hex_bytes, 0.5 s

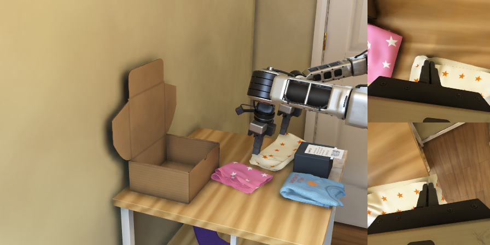R 383 611 1595, -15 99 6, 55 4 83, 2. L 251 612 1411, -11 99 12, 55 -4 84, 2. Base. Camera 652, 0 34 94, 100 0 0

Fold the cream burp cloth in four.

81B80B82F7FF7C7818FFF81580182581B7C981CFC0800800800
